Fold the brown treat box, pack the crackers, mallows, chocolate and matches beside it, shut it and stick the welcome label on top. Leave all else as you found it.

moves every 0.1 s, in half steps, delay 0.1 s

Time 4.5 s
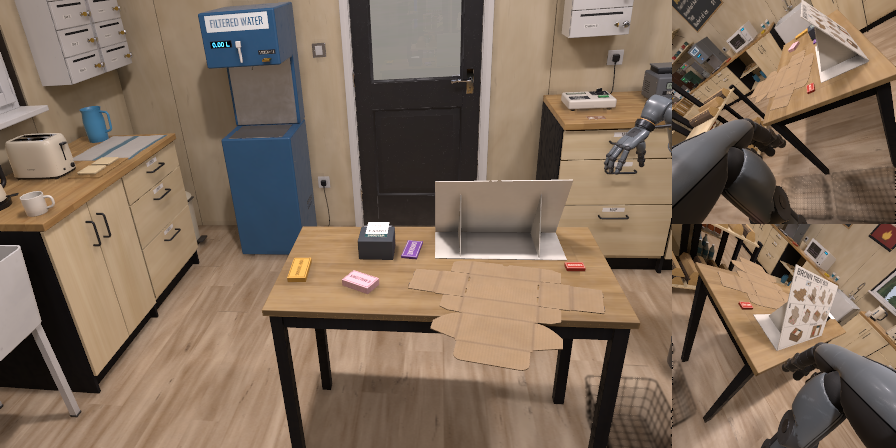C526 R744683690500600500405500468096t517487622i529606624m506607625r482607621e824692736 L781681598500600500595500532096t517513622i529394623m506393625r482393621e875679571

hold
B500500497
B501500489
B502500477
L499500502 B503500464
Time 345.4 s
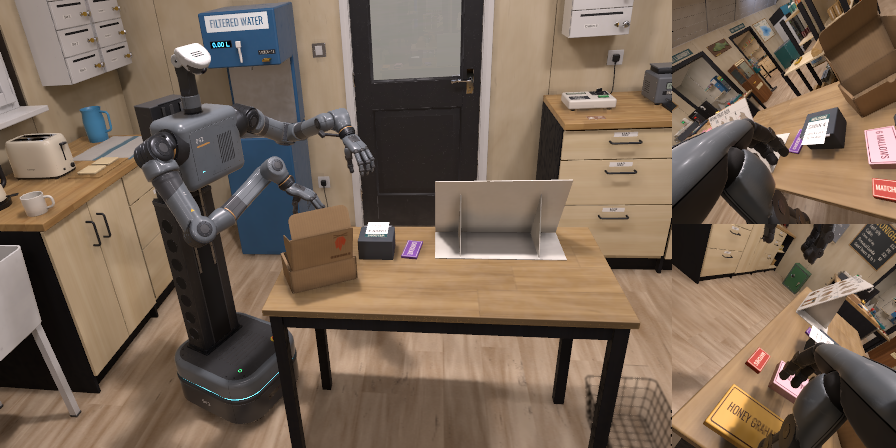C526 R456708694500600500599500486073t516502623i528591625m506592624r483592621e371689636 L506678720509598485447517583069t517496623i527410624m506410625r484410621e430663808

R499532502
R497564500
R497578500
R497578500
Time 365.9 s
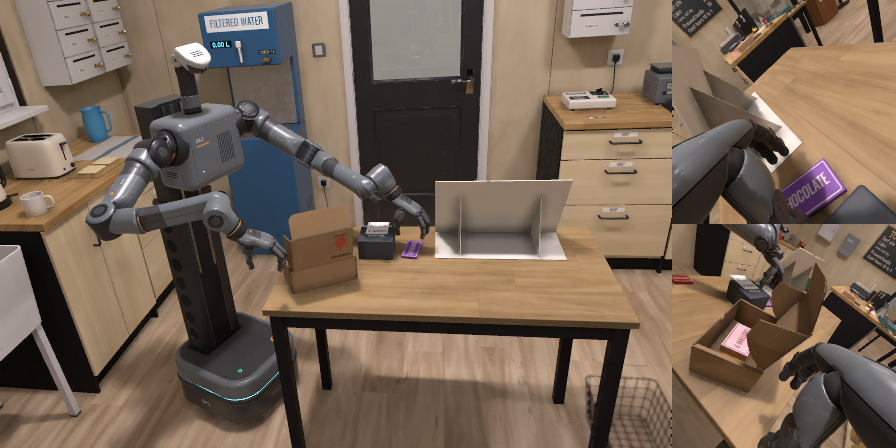C526 R431696589499599511599500510068t517504624i527589625m506589625r484589621e320655594 L547715653500600500405499533069t517495624i527410625m506409624r484411621e461661727

L500566500t500501500i500501500m500502500
L500538500
L500516500
hold
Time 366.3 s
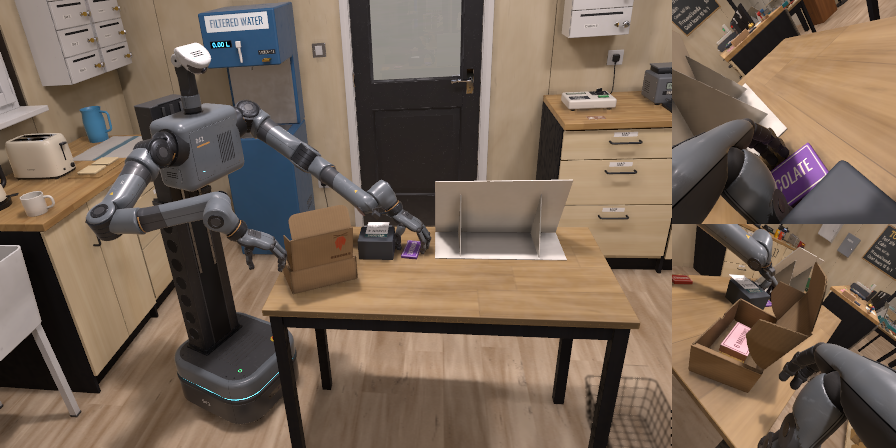C526 R431696589499599511599500510068t517504624i527589625m506589625r484589621e320655594 L547728653500600500405500533067t517495624i527412625m506411624r484411621e458662721

hold
hold
L500504500t500495500i499505500m500506501r500505500
L499506502t500489500i499511500m500511501r501511500
Lt500493500i499507500m500508500r501508500
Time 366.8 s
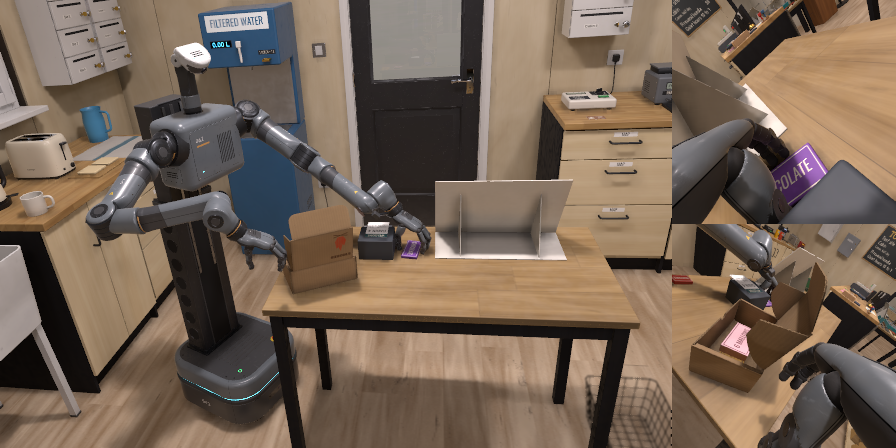C526 R431696589499599511599500510068t517504624i527589625m506589625r484589621e320655594 L547728653500600500405500533063t517493624i527414625m506413624r484413621e458662720

L499502502t500495500i500502500m500502500r500505500
L499482502t501490499i500503499m500501499r500503500
L500454500t501487499i500506500m500502500
L500422500e522492536
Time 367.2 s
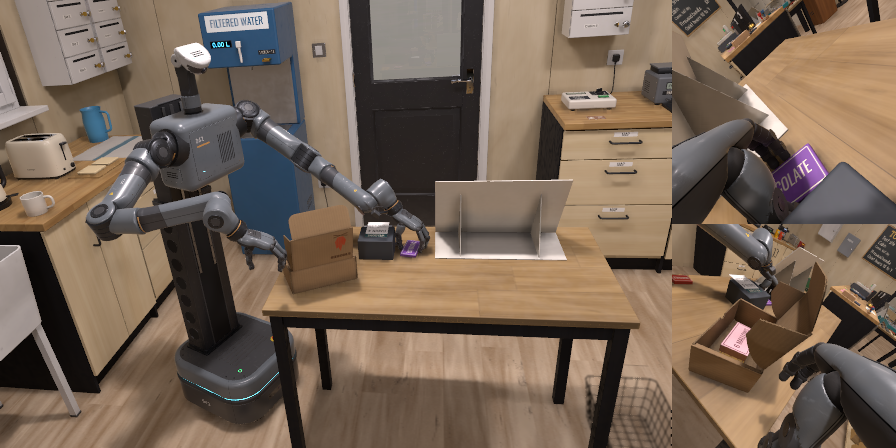C526 R431696589499599511599500510068t517504624i527589625m506589625r484589621e320655594 L546727653500600500405500533053t517488624i527419625m506418625r484420621e458663722

L497402500t500488499i499510499m500506499r500504500
L489396501500504500500i499511499
L474404499500506500500i499512499
L445432501500514500500t502488499m500502500r500502500
